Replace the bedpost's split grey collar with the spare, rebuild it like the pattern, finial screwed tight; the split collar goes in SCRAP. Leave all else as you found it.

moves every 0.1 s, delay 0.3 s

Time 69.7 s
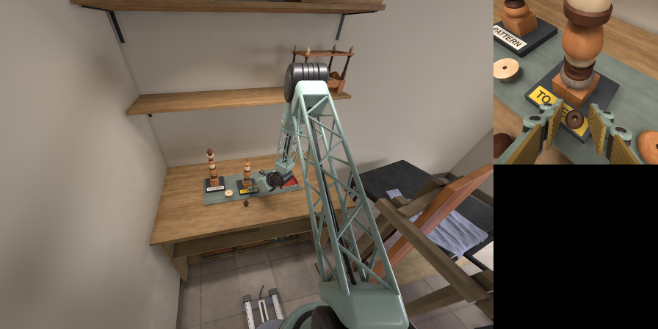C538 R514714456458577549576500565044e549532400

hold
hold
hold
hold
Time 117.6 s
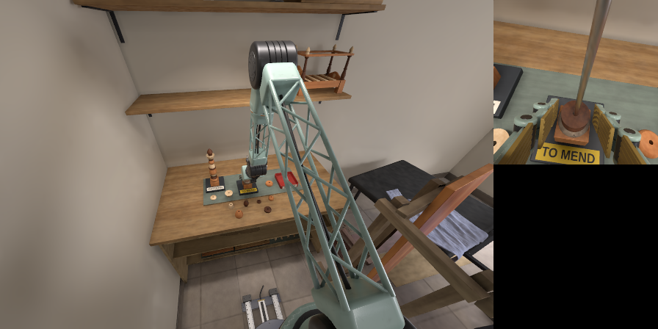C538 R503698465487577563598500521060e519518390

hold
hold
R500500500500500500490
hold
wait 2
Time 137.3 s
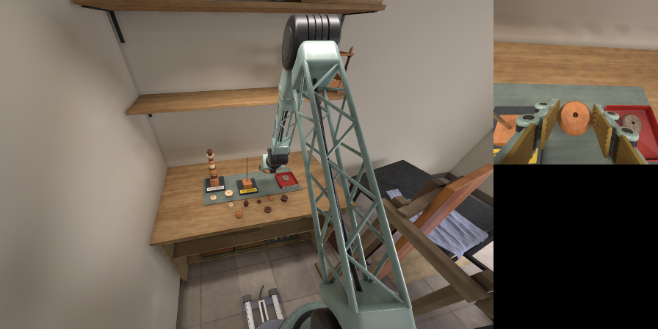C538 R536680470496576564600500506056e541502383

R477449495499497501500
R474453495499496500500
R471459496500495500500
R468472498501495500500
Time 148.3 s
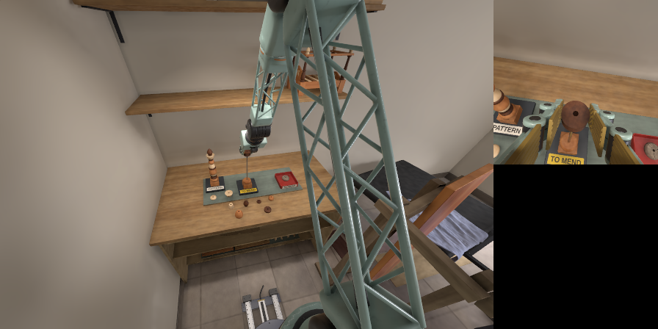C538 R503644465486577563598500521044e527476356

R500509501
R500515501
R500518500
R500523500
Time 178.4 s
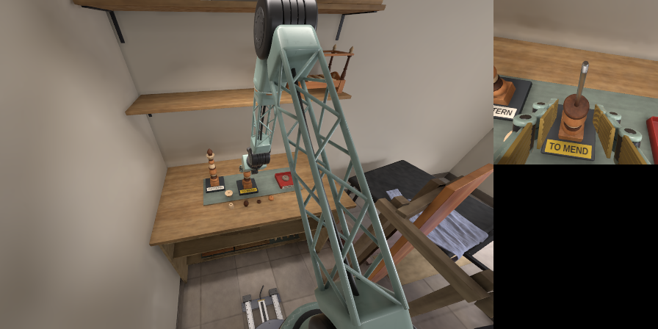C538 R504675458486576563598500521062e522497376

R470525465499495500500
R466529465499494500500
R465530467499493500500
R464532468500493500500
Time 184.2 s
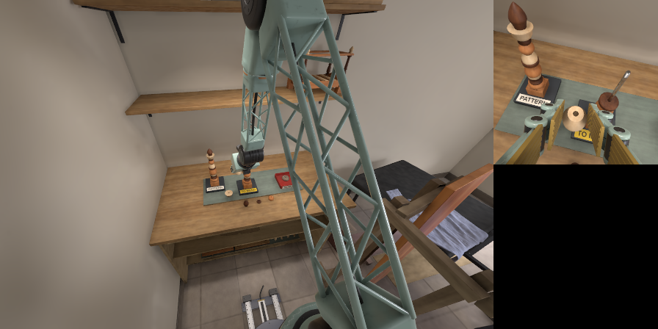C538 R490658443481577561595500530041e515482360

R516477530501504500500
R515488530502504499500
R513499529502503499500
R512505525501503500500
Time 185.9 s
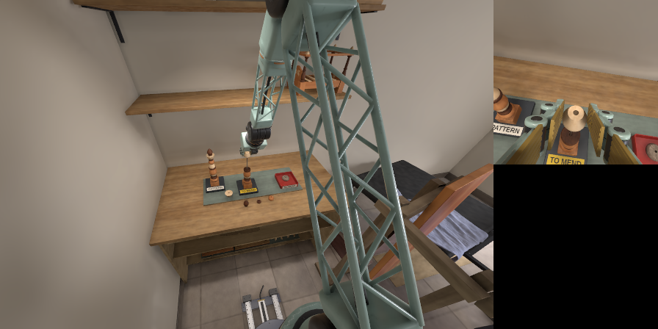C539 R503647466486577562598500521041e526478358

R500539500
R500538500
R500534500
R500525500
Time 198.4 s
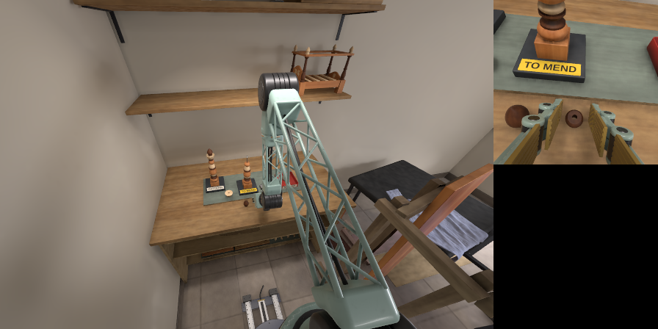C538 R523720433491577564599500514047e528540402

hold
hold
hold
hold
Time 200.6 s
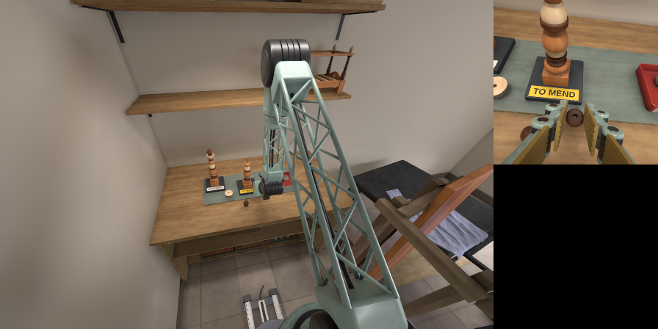C539 R521696436490577563599500515028e528517391

R491446514500498500500
R491446514
R490446515
R489447516500499500500
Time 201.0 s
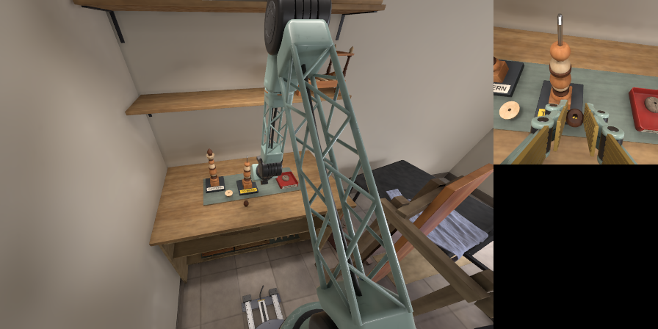C538 R517673442490577563599500516028e529494375

R487450520
R485457523501498500500
R484470526
R484484528501498501500
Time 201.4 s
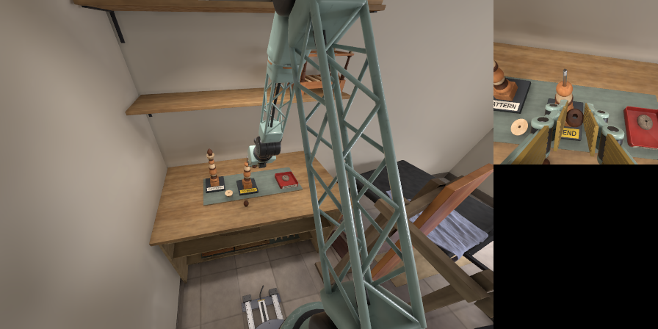C538 R513651448489577563598500518028e530477358

R484496529
R486503527
R490508518502499500500
R495511509
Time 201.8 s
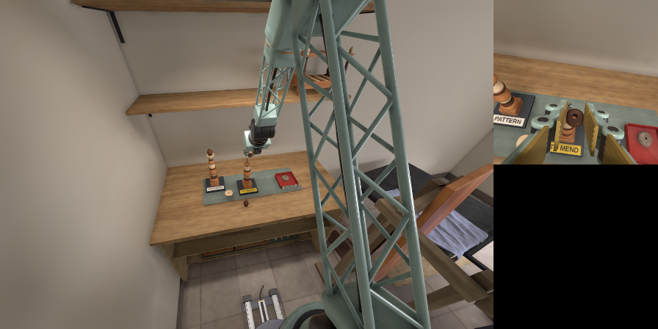C538 R507640459487578562598500520028e529471351

R498507502
R499503500
hold
hold
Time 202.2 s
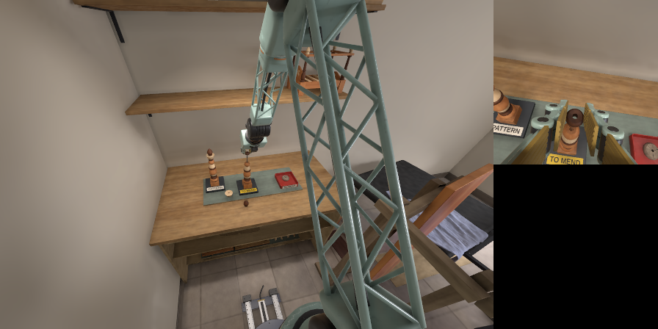C538 R503643466487577562598500521028e527476356

R500505500
R500509499
R500514500
R500517500
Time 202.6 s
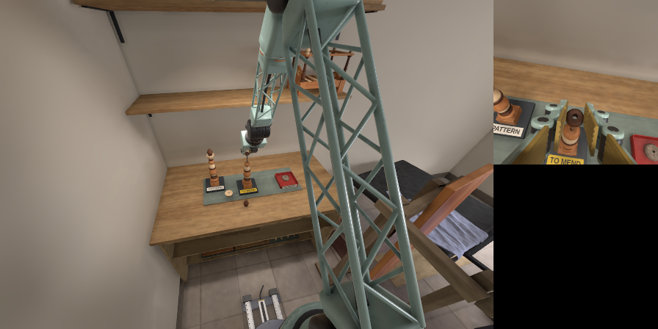C538 R503644466487577563598500521028e526476356

R500522500
R500528500
R500526500
R500518500500500500517
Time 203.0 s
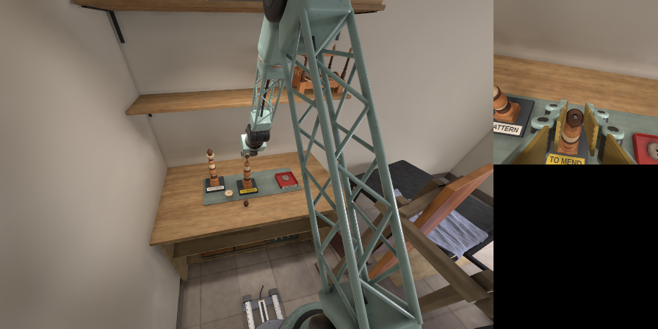C538 R503650466487577563598500521029e526479360

R500507499
hold
hold
hold
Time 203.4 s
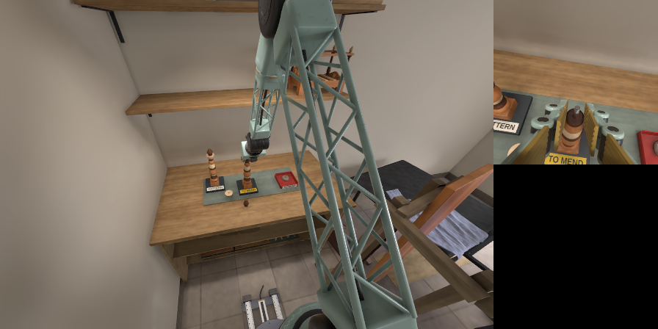C538 R503659466487576563598500521030e524486366

hold
hold
R502498494
R503497486
R505495475
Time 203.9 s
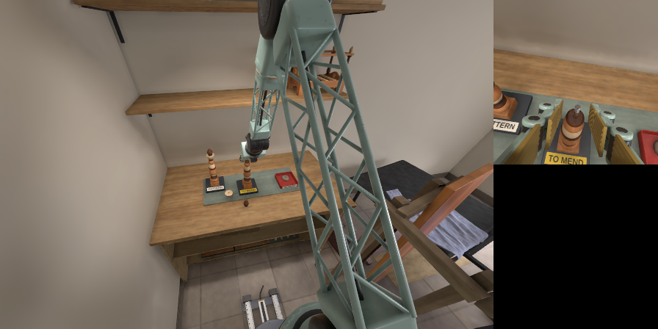C538 R503659466487577563598500521046e524486367

R505495469
R501499470500499500500
R495507474499498500528
R485517481499497500500
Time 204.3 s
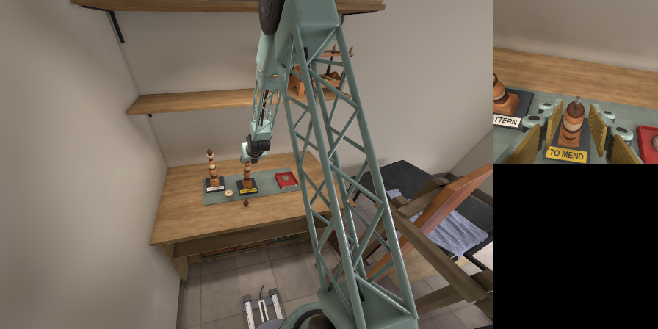C538 R504658460487577563598500521046e525484364

R477525486499497500500
R470533491499496500500
R465537494500495500500
R464539494500494500500
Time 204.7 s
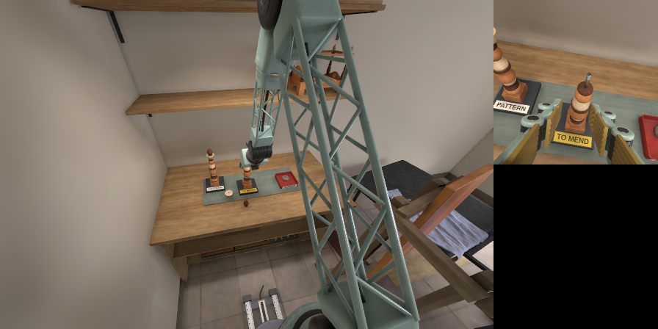C538 R502660449485576563597500523054e522483363

R463539494500494501500
R465540495500495501500
R468542495500495501500
R473542496500495501500
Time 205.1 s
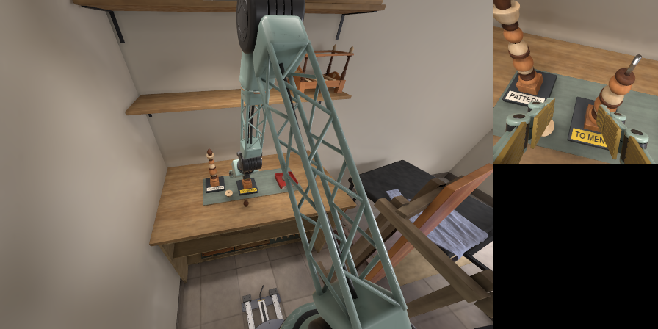C538 R488675446482577562596499529074e511495371

R481541497
R490539498500498501500
R496536499
R501528500
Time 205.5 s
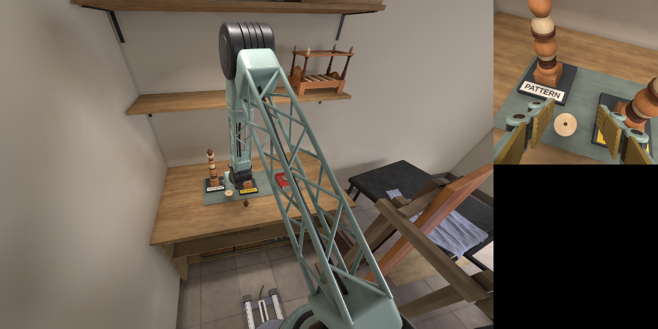C538 R475692444477577560593500536074e500510379

R501519500
R500510499
R500503500
hold
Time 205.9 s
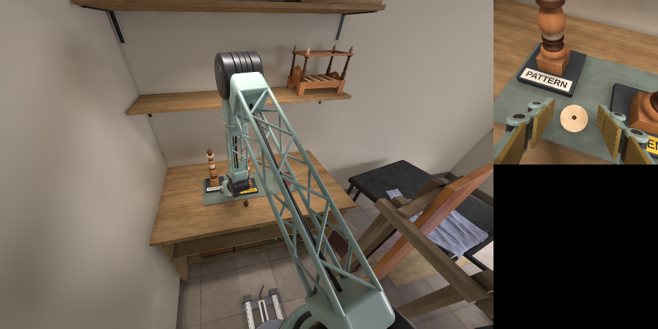C539 R472707444476576560593500537074e495524386

hold
R500503502500500500494
R499507504
R498511505
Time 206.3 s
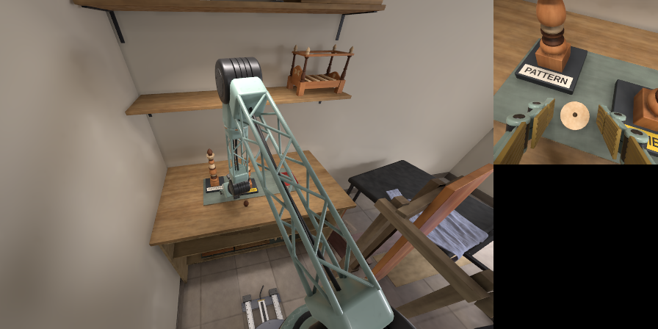C538 R472709444476576560593500537074e495527388

R498512505
R498511503
R499509502
R500505500
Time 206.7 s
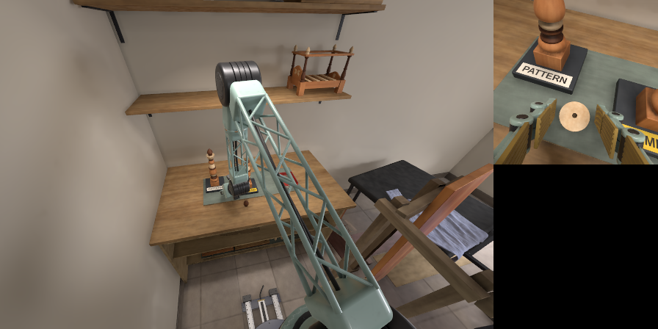C538 R472713445476577560593500537068e495530389

hold
hold
R500500500500500499477
R500501500
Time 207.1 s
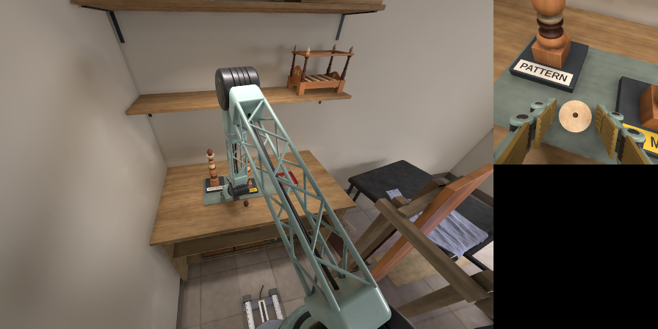C539 R471716446476576560593500537068e494533390

hold
hold
hold
hold
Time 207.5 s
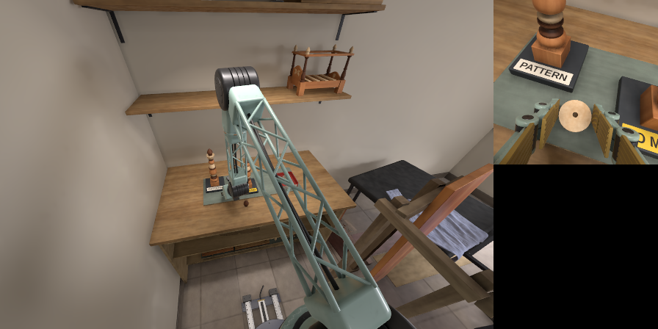C538 R471716446476577560593499537053e494533390

hold
R500500500500500501490
hold
hold
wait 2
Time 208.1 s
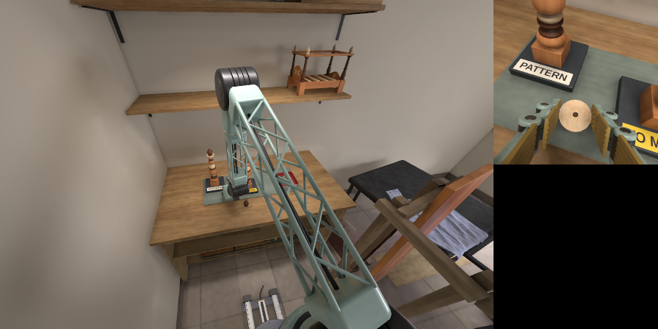C538 R471716446476576560593500537052e494533390

hold
R500493500
R500484500
R502470500
R504460502499501499500
R507452504
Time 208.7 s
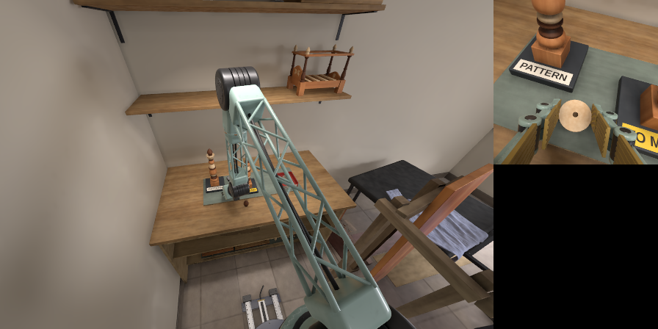C539 R472715446476576560593500537052e494533390

R509448505499501500500
R512446505500502500500
R513446506500502500500
R514447507500502500500
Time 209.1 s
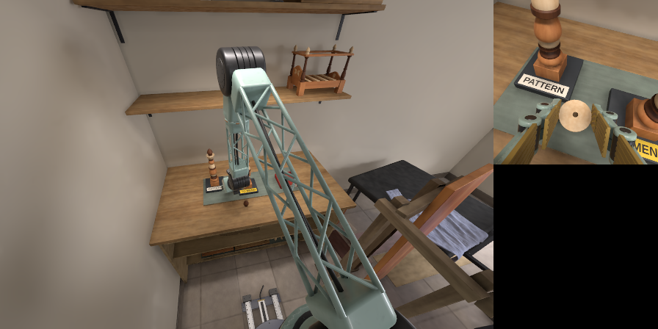C538 R473700447477577560593500536052e498518384

R515447508500503500500
R515447507
R515448507500502499500
R517448508500503500500
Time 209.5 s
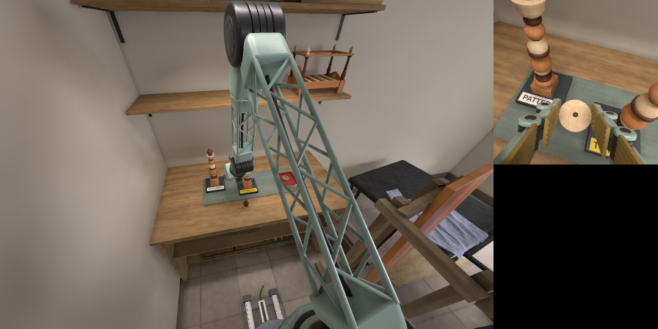C538 R478678449478577560594500534052e506498372

R517449509500503500500
R520453512500503500500
R522460516500504500500
R524473519501504500500
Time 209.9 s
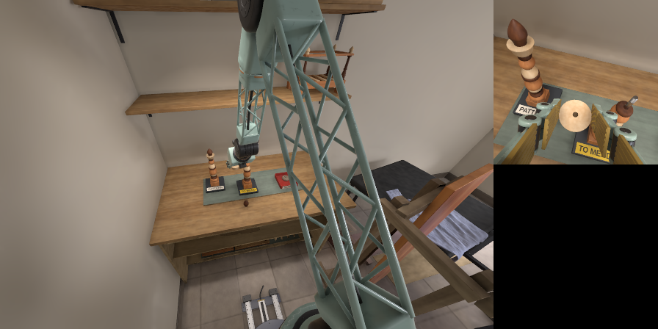C538 R485656452480577561595500531052e515481359

R523486520501504499500
R523497521501504499500
R521504519501504500500
R515508514501503500500
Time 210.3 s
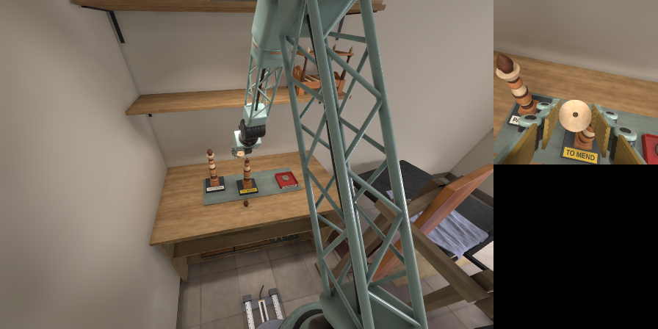C538 R494639458483577561596501526052e523471350

R508510507
R502508502
hold
hold
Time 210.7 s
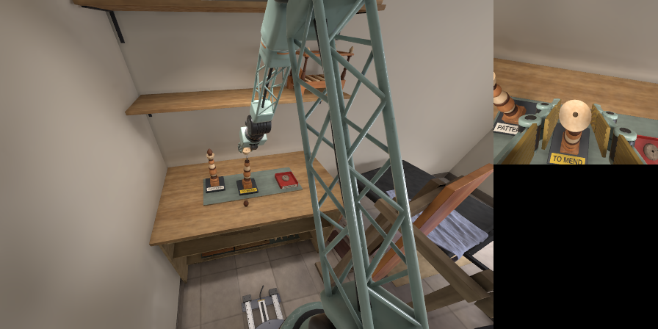C538 R503640465486577562598501522052e527474354

hold
R500504500
R500508500
R500511500
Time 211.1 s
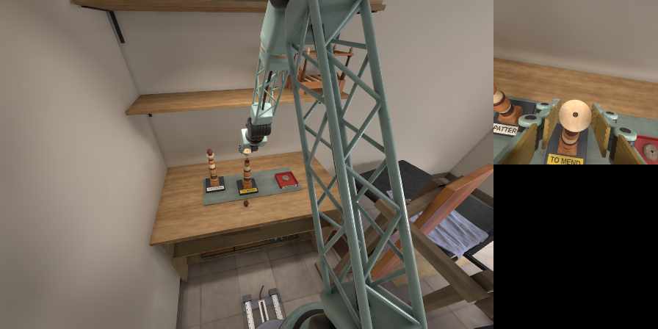C538 R503641466486577563598500521052e527475355

R500513500
R500516500
R500520500
R500518500
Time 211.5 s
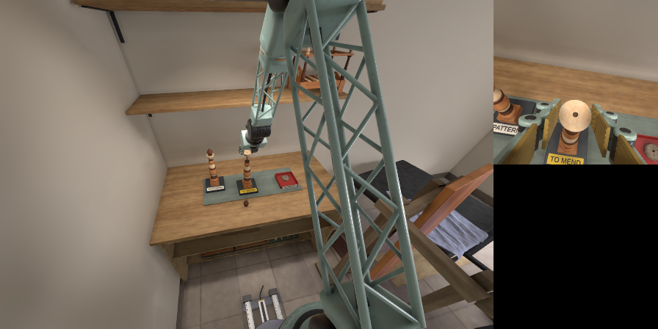C539 R503644466486577562598500521052e527476356

R500513500500500500516
R500506500
hold
hold
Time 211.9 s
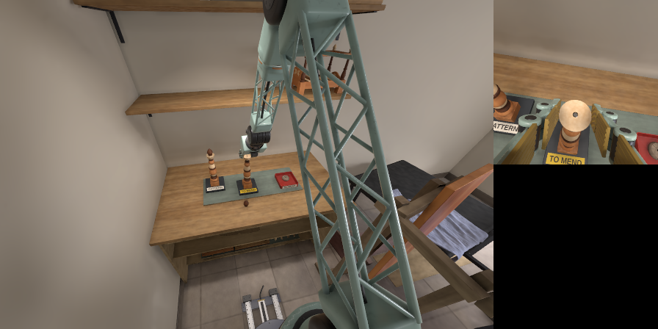C538 R503651465486577563598500521052e526481361

hold
hold
R502499493
R504497484
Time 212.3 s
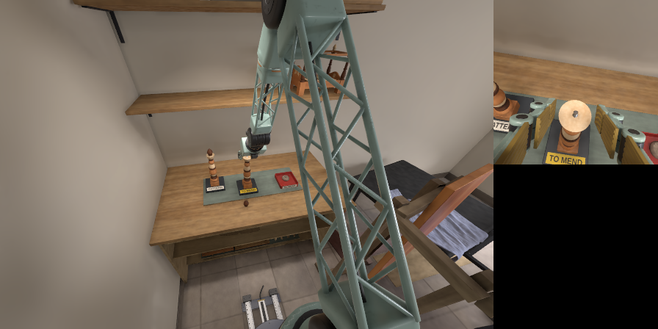C538 R503653465486577563598500521069e525482362

R506495473
R507495466499500500500
R505501466496500499500
R503509470493500499487
R500520475489499498500
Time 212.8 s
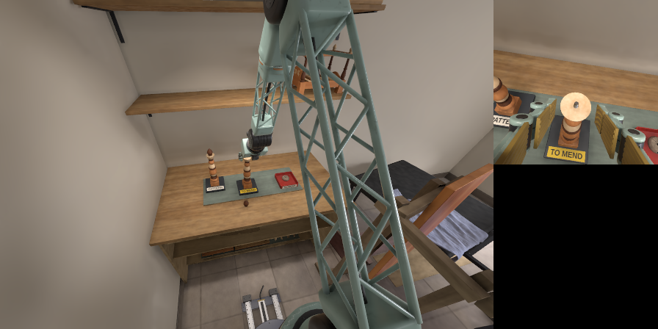C538 R504652459486577563598500521069e526479360

R499528479486499497500
R496533482484499496500
R495535483483499496500
R495536484483499495500
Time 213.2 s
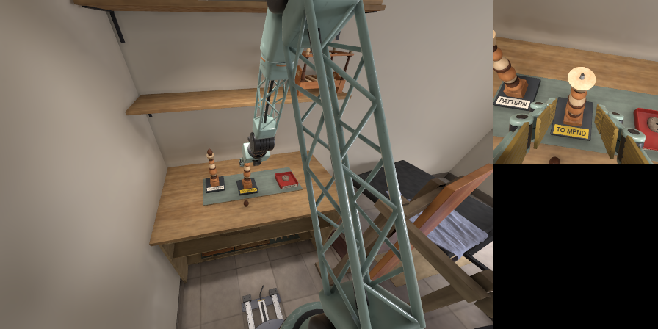C538 R506655447487581557598500522065e526476357

R496536484483498495500
R494536483483498496500
R495537483483499496500
R495539483483499496500
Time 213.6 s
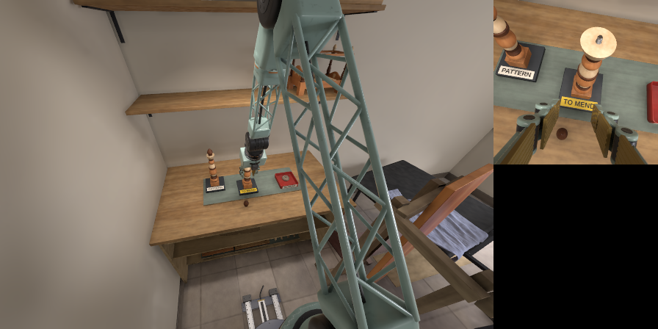C538 R504669439491593537597500523056e523483363

R495542484484499496500
R496541488488499496500
R498538492492499498500
R499535496496499499500
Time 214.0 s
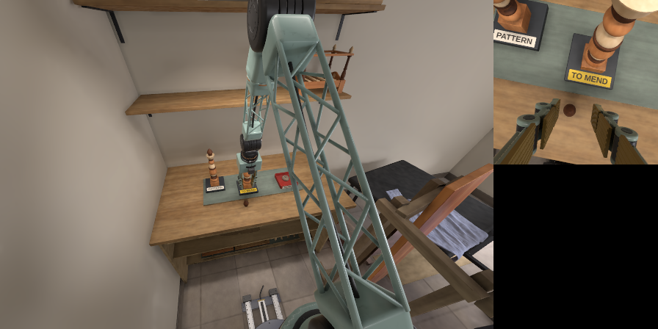C538 R502685432496599513597500525056e518494373

R500533498
R499528500
R500520500
R500511500
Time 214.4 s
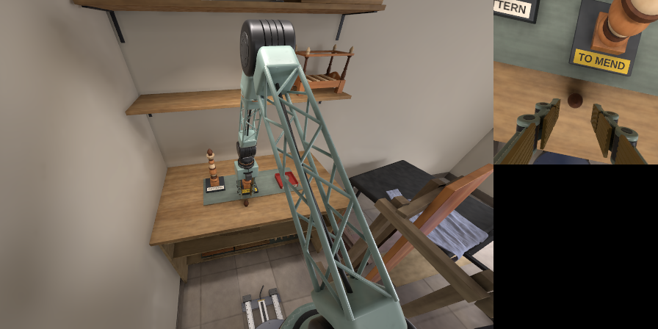C538 R501701429500600500596500527056e513509383

hold
hold
hold
hold
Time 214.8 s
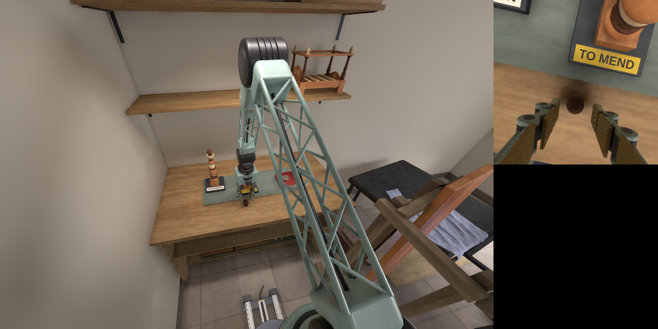C538 R501710429500600500596500527056e512516387

R500506500500500500494
R500513500
R500521500
R500523500
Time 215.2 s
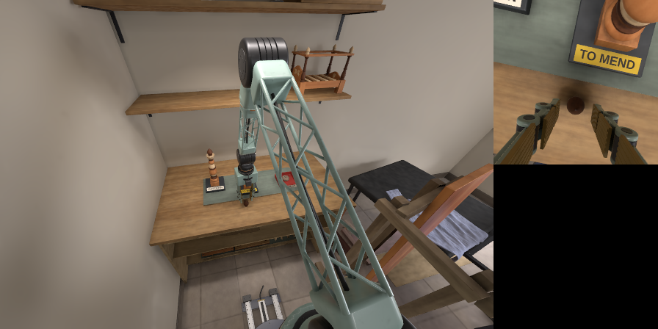C538 R501710428500600500596500527056e512516387

R501521499
R500515500
R500507500
R500502500
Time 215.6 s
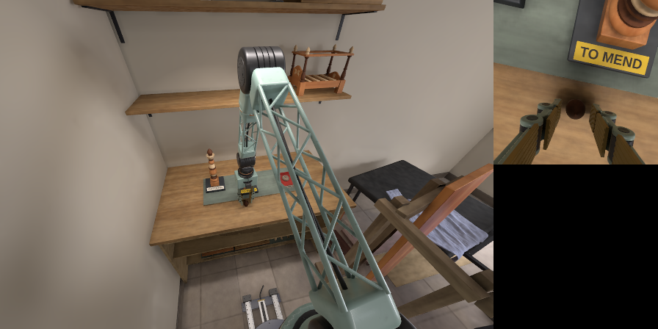C538 R501717428500600500596500527050e511522390

hold
R500500500500500500480
hold
hold
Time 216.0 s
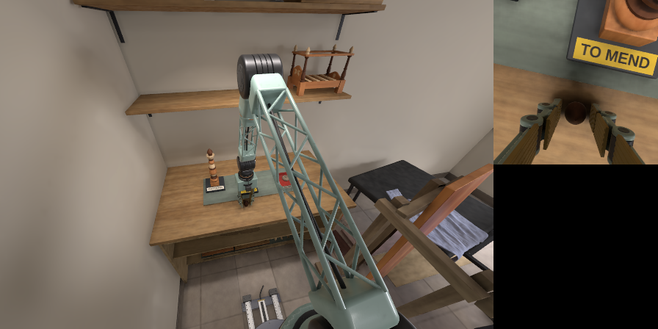C538 R501722428500600500596500527050e511525392

hold
hold
hold
hold
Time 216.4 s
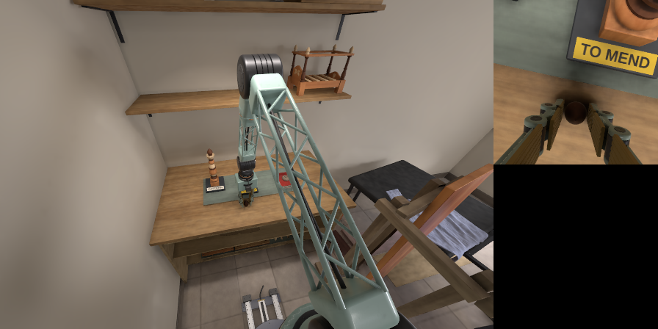C538 R501722428500600500596500527035e511525392

R500500500500500500495
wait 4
R500492500
R500483500500498500500
R500472500500487500500
R501466501500474500500
R501460504499465500500
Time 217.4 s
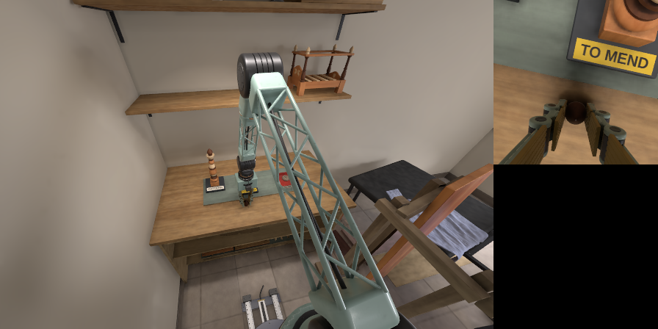C539 R501720428500600500596500527033e511524391

R501457506499462500500
R501456508499460500500
R502456509499459500500
R502458510499459499500
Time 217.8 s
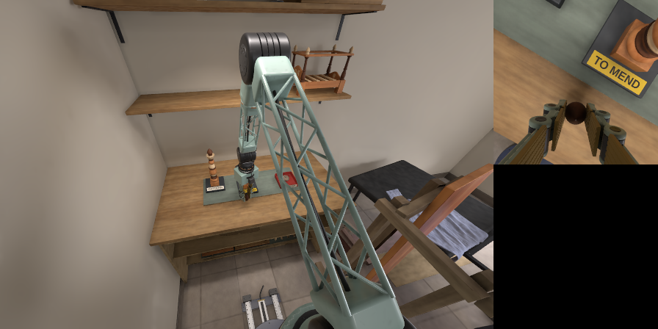C538 R501705429500600501579500562033e513513386

R502460511499459499500
R501462511500459499500
R502461512500459500500
R502462512500459500500
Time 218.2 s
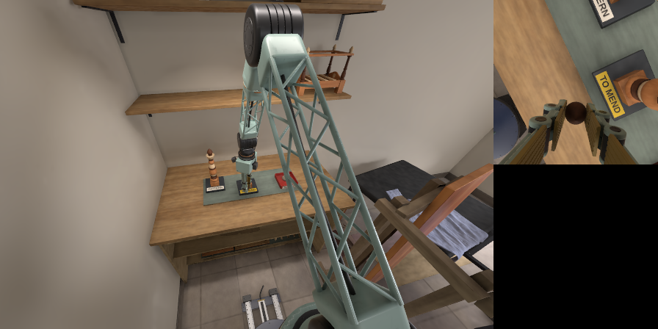C538 R502687433500600500531500595033e516501378

R502462512499459500500
R501462513499459500500
R501461513499459500500
R501461515500458500500
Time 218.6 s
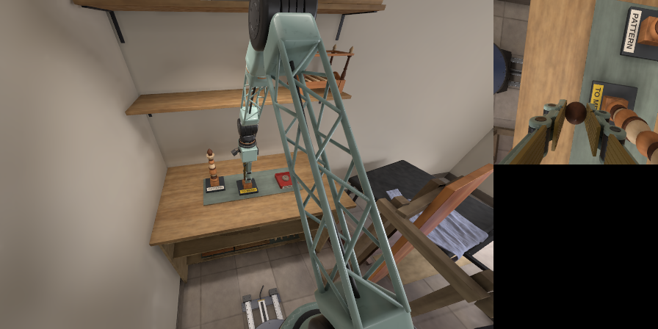C538 R503670438500600500471500596033e519492371

R501462517500458500500
R501465522500459500500
R501471526500461500500
R501479528500463500500
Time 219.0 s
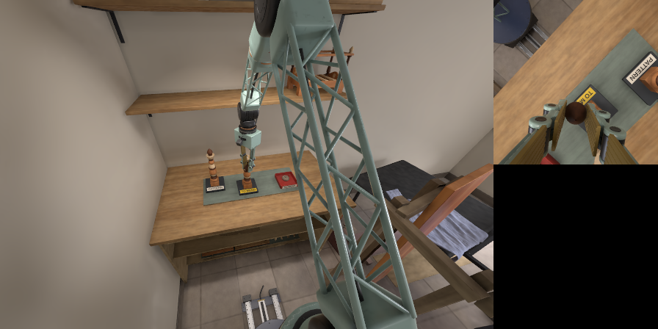C538 R503654444500600500422500562033e522485365

R500488529500471500500
R499495529501480500500
R498500527501489500500
R498504524
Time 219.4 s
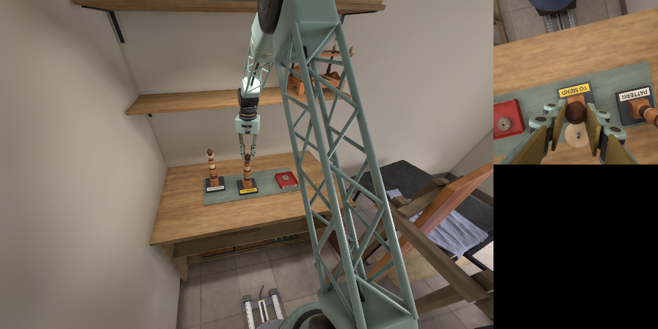C538 R503642454500600499401500511033e524484364

R499506518
R499508511
R499506505
R500502502
